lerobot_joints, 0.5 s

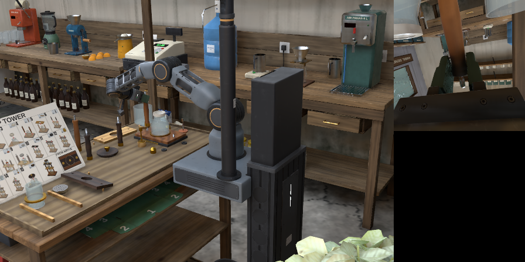R joints -2 56 61 -61 86 119, 630 -149 203, -13 -88 -46, 99 -15 1, 24. Torso joints 537. Base. Camera -904 1451 833, 57 -75 -34, -80 -60 -4
{"j1.pos": -1.6, "j2.pos": 55.5, "j3.pos": 61.1, "j4.pos": -61.0, "j5.pos": 86.1, "j6.pos": 118.5, "grip.pos": 25, "t1.pos": 537.4, "forward.pos": 0.0, "left.pos": 0.0, "turn_left.pos": 0.0}

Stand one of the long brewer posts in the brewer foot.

{"j1.pos": -1.7, "j2.pos": 57.1, "j3.pos": 60.5, "j4.pos": -62.0, "j5.pos": 86.4, "j6.pos": 119.6, "grip.pos": 0, "t1.pos": 537.4, "forward.pos": 0.0, "left.pos": 0.0, "turn_left.pos": 0.0}
